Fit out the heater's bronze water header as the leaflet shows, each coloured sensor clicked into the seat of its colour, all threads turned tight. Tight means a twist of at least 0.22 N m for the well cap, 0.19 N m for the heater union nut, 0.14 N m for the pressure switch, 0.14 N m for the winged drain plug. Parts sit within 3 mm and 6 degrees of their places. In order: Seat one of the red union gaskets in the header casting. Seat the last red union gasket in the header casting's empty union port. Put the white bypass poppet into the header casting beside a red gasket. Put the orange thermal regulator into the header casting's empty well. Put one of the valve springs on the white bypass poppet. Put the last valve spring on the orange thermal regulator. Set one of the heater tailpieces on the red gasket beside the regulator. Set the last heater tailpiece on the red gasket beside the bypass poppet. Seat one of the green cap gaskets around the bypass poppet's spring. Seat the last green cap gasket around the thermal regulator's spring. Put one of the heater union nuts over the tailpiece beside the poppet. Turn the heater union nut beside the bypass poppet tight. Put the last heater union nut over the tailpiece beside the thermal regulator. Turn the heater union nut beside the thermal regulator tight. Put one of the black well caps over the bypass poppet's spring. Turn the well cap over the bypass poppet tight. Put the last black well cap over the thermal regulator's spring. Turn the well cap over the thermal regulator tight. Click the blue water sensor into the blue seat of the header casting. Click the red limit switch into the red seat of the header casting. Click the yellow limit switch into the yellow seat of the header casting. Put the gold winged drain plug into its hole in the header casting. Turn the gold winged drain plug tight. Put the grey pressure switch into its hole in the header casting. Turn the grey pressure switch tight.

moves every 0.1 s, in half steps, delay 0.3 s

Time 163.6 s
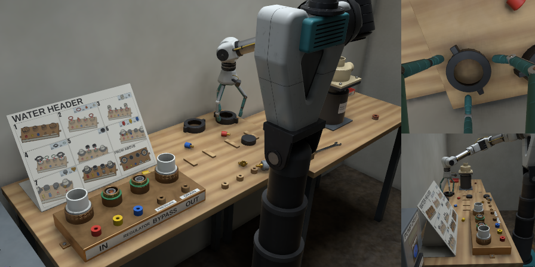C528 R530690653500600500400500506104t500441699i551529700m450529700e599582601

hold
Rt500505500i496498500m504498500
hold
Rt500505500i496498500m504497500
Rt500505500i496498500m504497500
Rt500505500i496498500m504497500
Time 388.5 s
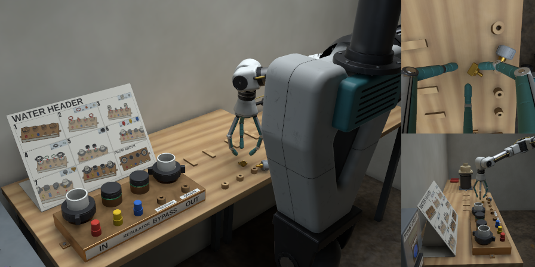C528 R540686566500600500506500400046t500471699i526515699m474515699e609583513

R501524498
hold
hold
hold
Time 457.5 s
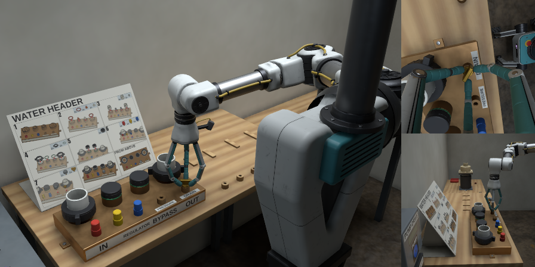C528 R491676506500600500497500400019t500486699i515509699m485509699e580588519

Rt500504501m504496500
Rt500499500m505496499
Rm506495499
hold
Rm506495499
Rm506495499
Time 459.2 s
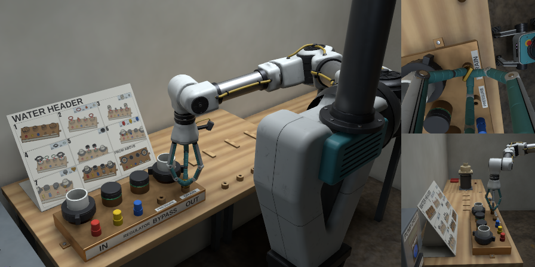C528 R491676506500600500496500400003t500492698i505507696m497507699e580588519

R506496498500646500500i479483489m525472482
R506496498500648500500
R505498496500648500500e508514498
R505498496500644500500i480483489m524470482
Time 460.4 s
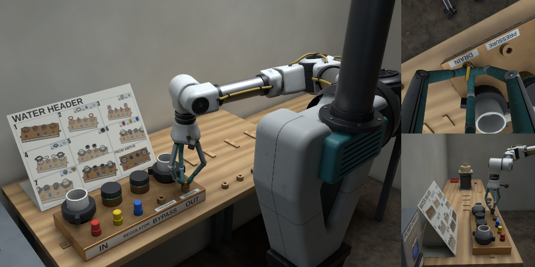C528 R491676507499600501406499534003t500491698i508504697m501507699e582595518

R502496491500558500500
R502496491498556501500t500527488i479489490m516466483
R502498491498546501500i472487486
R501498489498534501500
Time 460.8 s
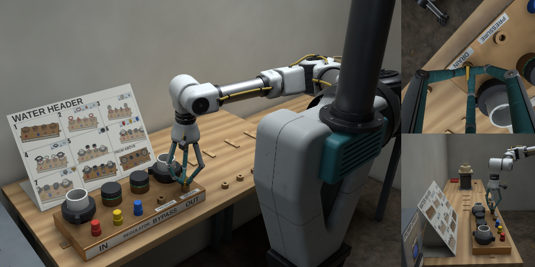C528 R491676507499600501421499562004t500491698i509503697m503506698e582596518

R501498489500526500500t501527488m511466486
R499498490500522500500
R499498490500520500500i474492489m507465488
R499498488500520500500
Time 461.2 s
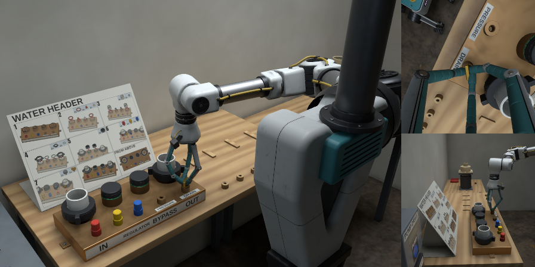C528 R491676507499600501438499579006t500491698i510501697m506506696e582597518

R499498488500518500500
R499498488498520501500t501527488i473491488m504465489
R497498488499520502500
R497498488499520502500t501527487i473491487
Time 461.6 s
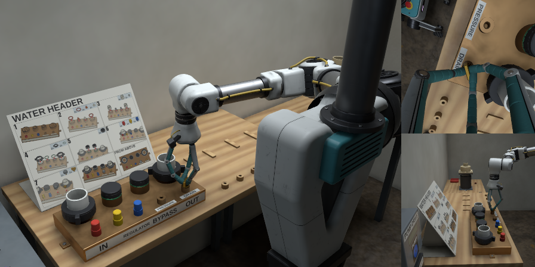C528 R491676507500600501448499585008t500491698i511500697m508507696e582597518

R497498488501518502500t501527487m502465490
R497498488500518500500t501527488i472490487
R497498488500520500500t501527488i471490487m501466491
R495498489499520502500t502527488i471490486m500466491
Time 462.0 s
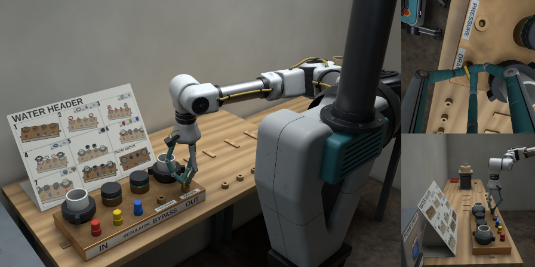C528 R491676507500600501457499590009t500491698i512500697m510508695e582598518

R495498489499520502500t502527488i470490486e506498500
R495498489499520502500t502527488
R495498489499520502500t502527487i469490485m498467492
R495498489501520502500t500525489i469490486m515477486
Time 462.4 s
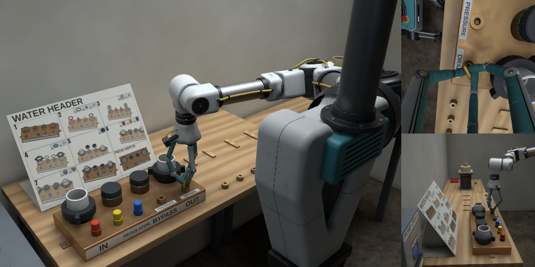C528 R492676507500600501465499594010t500492698i512499697m512508695e582599517

R493498490501520502500
R493496490501520502500
R491496490499518502500
R491496492499518502500
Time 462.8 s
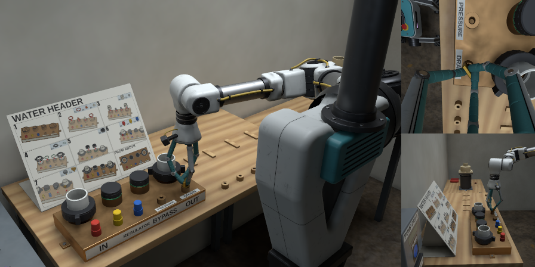C528 R492677507500600501476499597012t500492697i513498697m514508694e582598517

R491496492499518502500
R491496492501522502500
R490496493501532502500
R490496493501542502500
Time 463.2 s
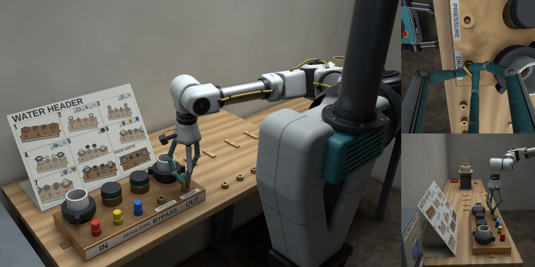C528 R492677507500600501486499599013t500493697i514498697m516508693e582599517

R490496493501550502500
R488496493501552502500
R488496495501544504500t500523490m507477490
R486496496501534504500
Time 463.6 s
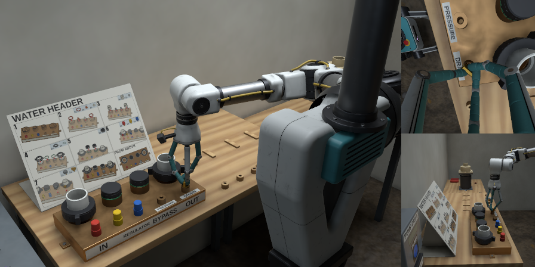C528 R492677507501600501501499600014t500494697i514497696m518507692e582600517

R487496498501526504500e504498501
R485496500501522502500
R486494502501522502500t500521491i465496487m505479492
R498498499500496500500
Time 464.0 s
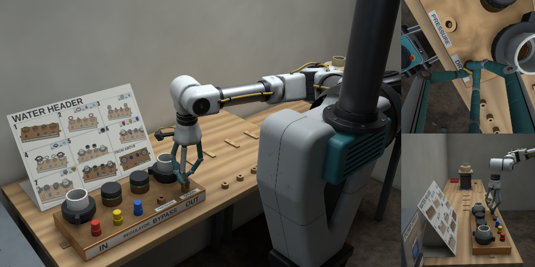C528 R493677506501600501527499596016t500497696i515493696m523506690e582601517

hold
hold
hold
hold
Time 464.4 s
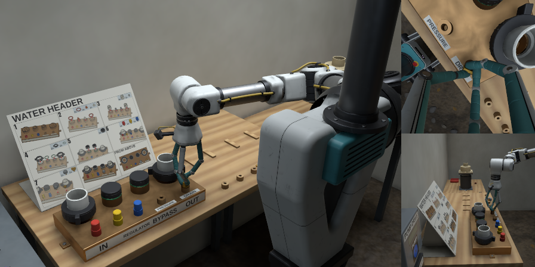C528 R493677506501600501532499595015t500501695i515492696m523505690e582601517

R497500497500514500500
R497500497500526500500
R497500497500538500500
R497498497500540500500t500516493i464497487m506479492
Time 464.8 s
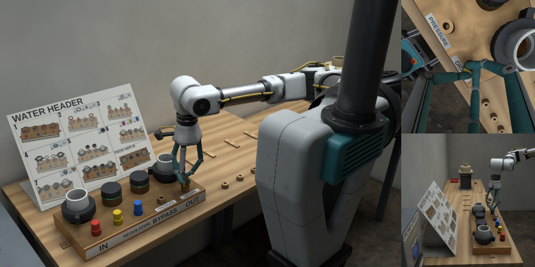C528 R493677506501600501530499595015t500503695i515492696m522504690e582601517

R495498497500530500500
Rt500511495i465498487m507480492
hold
hold
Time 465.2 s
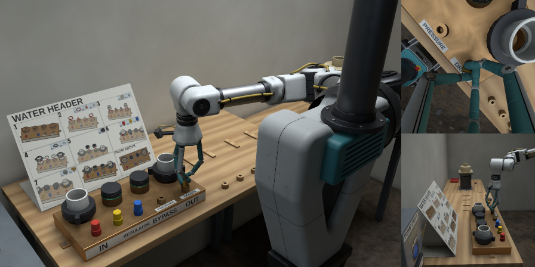C528 R493677506501600501545499589020t500509692i513489695m523502689e583602517

Rt500510496i465499487m507481491
hold
R499500496500506500500t500512494i463498485m509480489
R499500496500518500500t500513493i462497484m510479488
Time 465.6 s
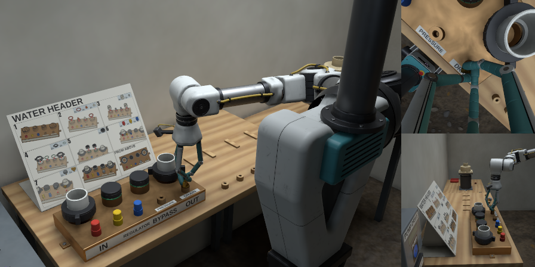C528 R492677506501600501552499585022t500512692i512488695m524501690e582602516

R498500494500530500500
R498498494498538501500
R500498492499534498500
R502496493499522498500t500490506i505519509m478499510
Rt500487507i512521512m474501511
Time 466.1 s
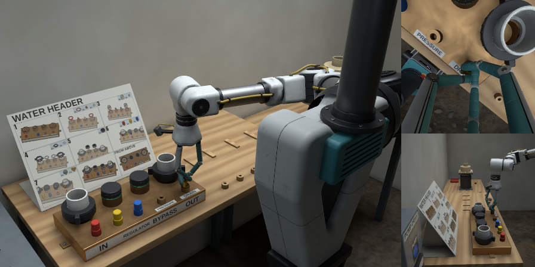C528 R492677506501600501562499579028t500515691i502483692m528499688e582603516

Rt500482509i517524513m469504513
Ri515523511
hold
hold
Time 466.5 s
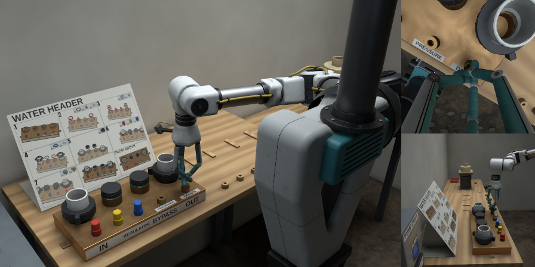C528 R492677505501600500571499571028t500514693i491481689m526498688e582604516

R499498498
hold
hold
hold
hold
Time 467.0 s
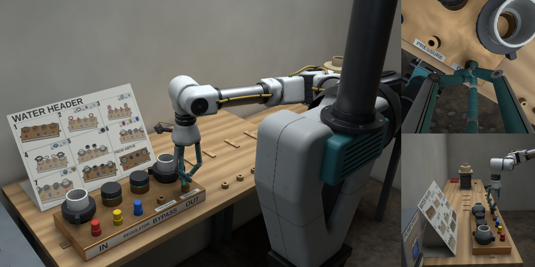C528 R492676505501600500571499571026t500513693i492481689m525498688e582604516

R499490498t500484506i516519510m473506511
R499480498t500477506i521522510m467509511
R500470500501500502500t500468506i528527510m458515511
R500462500501494504500i531530509m453517511
R493466510500462506500t500463505i531531508m458514510
R489480512499424502500t500479502i511517502m482505503
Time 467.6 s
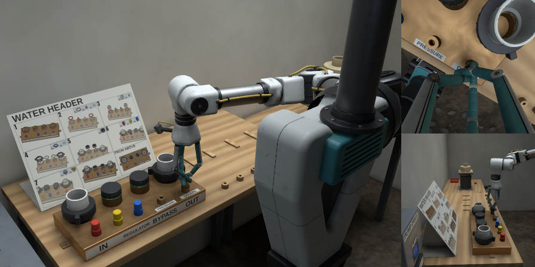C528 R492676504502600500570499571025t500512693i494480690m525498688e582604516

R491484511500392500500t500493500i501506500
R495490504502374499500t500501500i497501500e500476506
R498496499500366500500t500503500e502476506
R499498498500364500500
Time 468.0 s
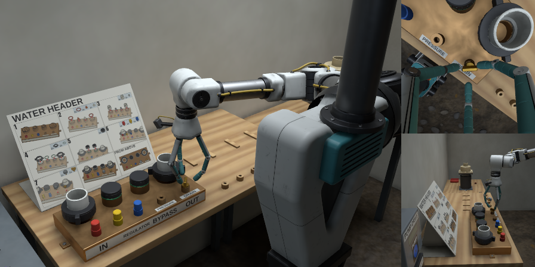C528 R491671506499600500551500586046t500470700i526514699m476514700e582600517

R501498498500362500500
R501496498500366500500
R501498496500378500500
R499498496500398500500
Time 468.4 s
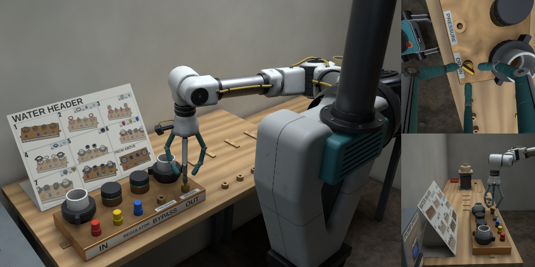C528 R491670507500600500480500598042t500473700i524514699m476514700e582597518

R499498496500432500500e503488503
hold
R499496498502486499500
hold
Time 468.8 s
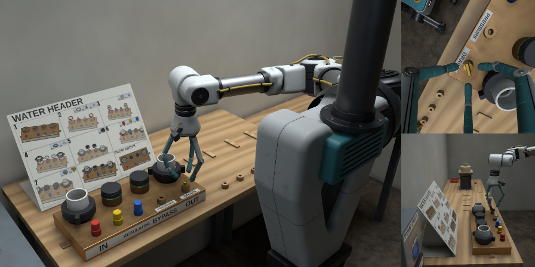C528 R491671506500600500424500565042t500473700i524514699m476514700e582596518

hold
R501498498500500500500
hold
R499500496500488500500t500505500i496497500m505497500
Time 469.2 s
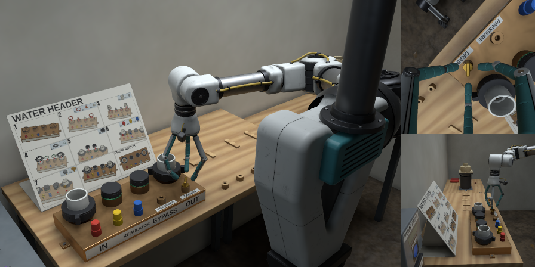C528 R491670507500600500418500557042t500473700i524514699m476514700e582595518

R496502493500468500500i491495500
R495504489500446500500t500505500i496498500m505497499
R495504489500434500500t500505500i496498500m505497500
R495506489500432500500t500501500i499499500m502498500
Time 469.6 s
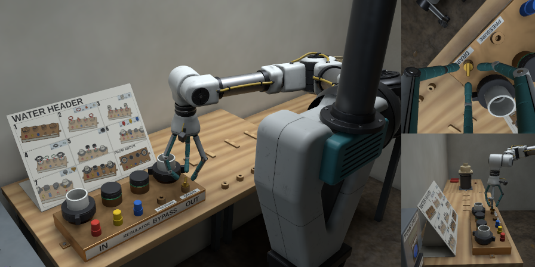C528 R491671506500600500415500552033t500477700i520512699m480512700e582595518

R495508489500436500500t500511496i485491495m514492495
R495512491500450500500t500502500i499499500m501499500
R498516492500470500500t500509498i491494497m511494497
R499520496500486500500t500496502i506504502m494503502
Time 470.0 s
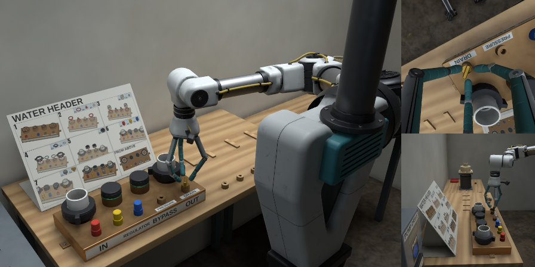C528 R490672505500600500403500523025t500480699i516509699m484509700e581595518

R499520496i504503502
R499518498i507504503m492504502
Rm497502501
Ri501500500
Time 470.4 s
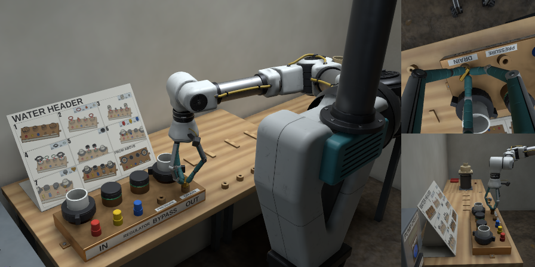C528 R490675505500600500400500505017t500484699i513508698m487507698e580596518

hold
Rm501500500
hold
R501498496500502500500
R499498496500516500500
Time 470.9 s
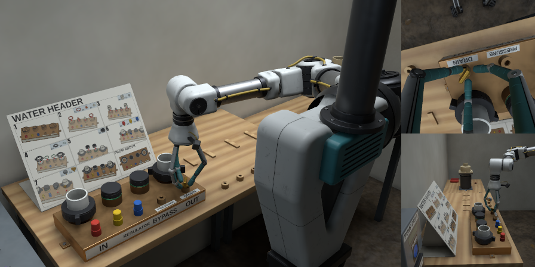C528 R490677505500600500400500505022t500483699i515509700m485509699e580597518

R498496499500530500500e500498500
R498496499500542500500
R498496501500546500500
R498498499500544500500
R498498501500538500500
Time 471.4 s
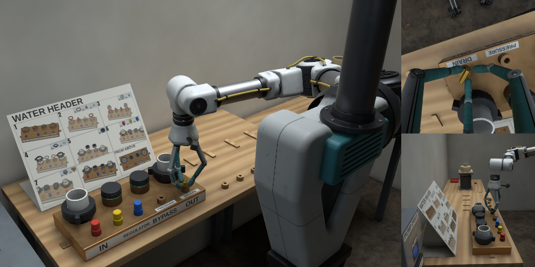C528 R489676505500600500402500518022t500483699i515509700m485509699e580597518

R498498499500532500500
R498498499500528500500
R499498498502526499500
R499498498502524499500
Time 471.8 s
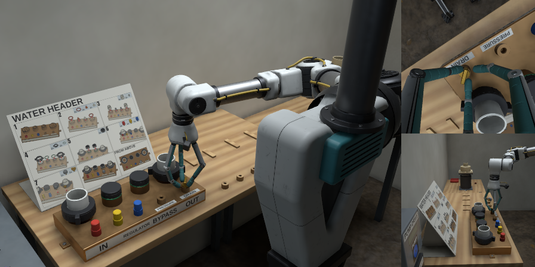C528 R489677505500600499408500539022t500482699i515509699m485509699e580598518

R499498498500524500500t500501500
R500498500500524500500m499499500
R500498500500526500500
R499498498500526500500
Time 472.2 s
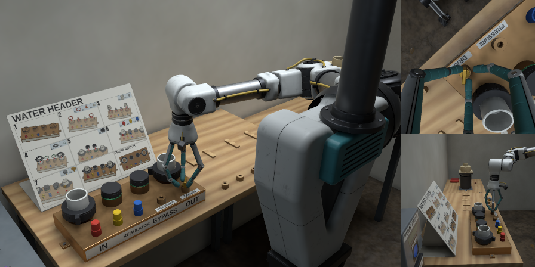C528 R489677505500600500415500552022t500482700i515509700m486510699e580598517

R498498499500526500500t500502500m498497501
R498498499500524500500m497497501
R498498499500524500500m496496501e504498501
R499498498502524499500t500504499
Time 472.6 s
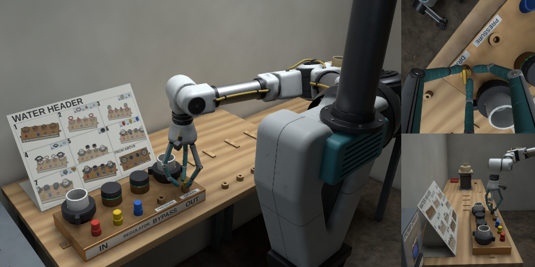C528 R489677506500600500423500564022t500481700i515509699m487511699e580599517

R499498498502520499500m494495500
R499498498500516500500t500505498m493494500
R499498498501512502500t500506498
R499498498501510502500m492493501
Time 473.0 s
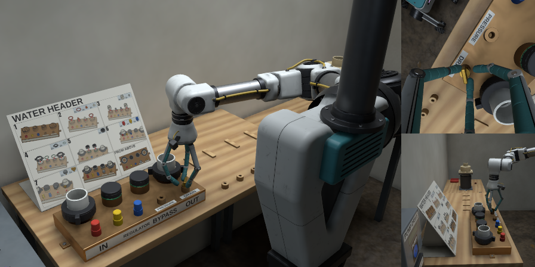C528 R489676506500600500431500572023t500480700i515509699m488512699e580599517

R499498496501510502500m491492501
R499498496500498500500t500507498
Rm490491501
Rt500508498
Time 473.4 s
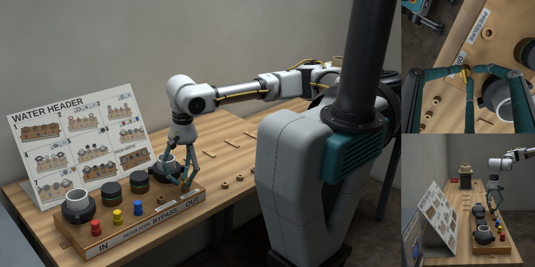C528 R489677506499600500436500577023t500480700i515509700m488511699e580599517

Rm490491501
Rt500508498m489490500
R499498498500504500500t500509498
R499498498500512500500
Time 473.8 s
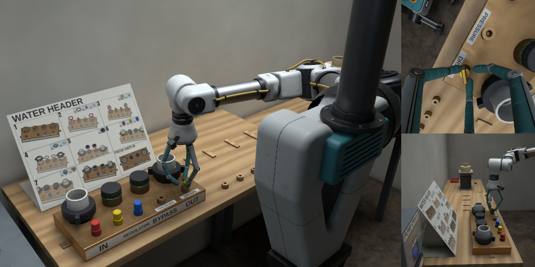C528 R489677506500600500434500575023t500481700i515509699m487511699e580599517

R501498498500514500500t500509498m489490501
Rt500510498
R501498498500498500500m488489501
R501498498500482500500
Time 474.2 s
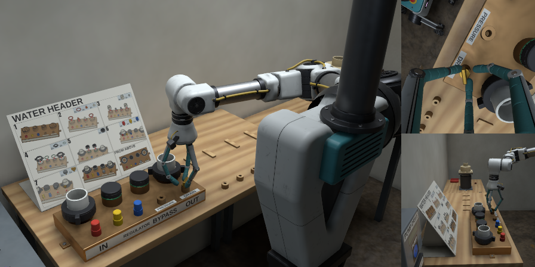C528 R489677506500600500436500577023t500481700i515509699m487510699e580599517

R501498496500466500500m488488500
R501498496502456499500t500509497
R503494495502458499500t500509497
R503488497
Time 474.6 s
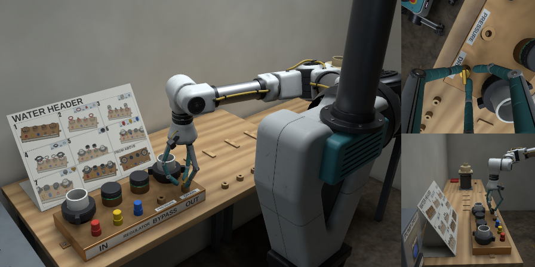C528 R489676506500600499431500573022t500482700i515509699m485509700e580599517

R502476499m492490500
R502464501500496500500m494490500
R502448501
R502436499t500506498m497490499
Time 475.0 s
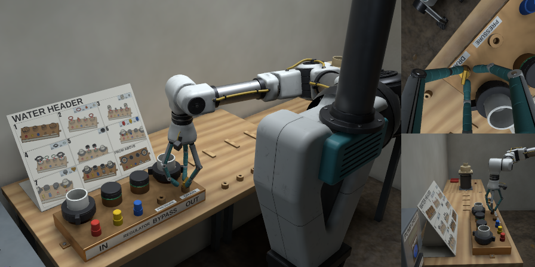C528 R489676505500600500419500559023t500484699i515509700m482508700e580599517

R501434496t500499500m503497499e500466506
R499438496t500494502m508507500
R499450496t500493502m507509500
R499468496m505507499
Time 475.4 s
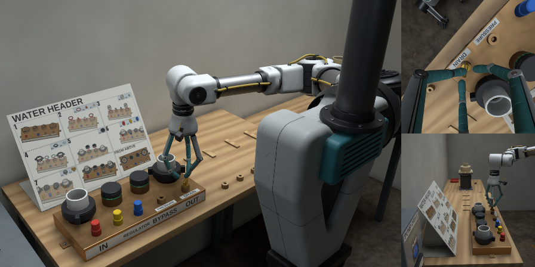C528 R489667506499600500419500558021t500490697i515509699m477499700e580595518

hold
Rm501501500
hold
hold
